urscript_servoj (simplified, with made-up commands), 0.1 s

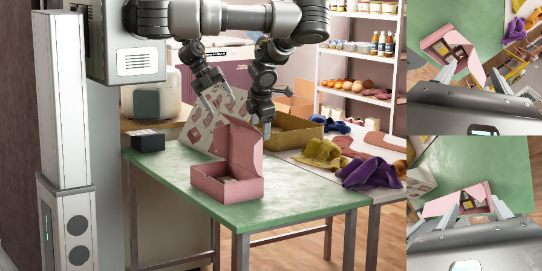R joints 90 31 -116 117 -42 -21 -3, 484 -112 246, 23 36 -90, -12 -91 -40, 74. L joints 92 40 -116 123 -36 -25 31, 487 134 280, 33 -44 -84, 69 -50 53, 77. Torso joints 889. Base. Camera -597 -1702 707, 47 85 -24, 88 -48 0
right: servoj([1.5740, 0.5328, -2.0291, 2.0340, -0.7299, -0.3730, -0.0585])
right: rq_move(82)
left: servoj([1.5988, 0.6943, -2.0223, 2.1454, -0.6223, -0.4330, 0.5428])
left: rq_move(76)
set_torso([0.889])
set_base([0.000, 0.000, 0.0000])

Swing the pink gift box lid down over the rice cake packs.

right: servoj([1.5192, 0.5476, -2.0114, 1.9645, -0.6417, -0.3395, 0.0472])
right: rq_move(74)
left: servoj([1.5607, 0.6901, -2.0460, 2.0389, -0.5836, -0.3422, 0.2436])
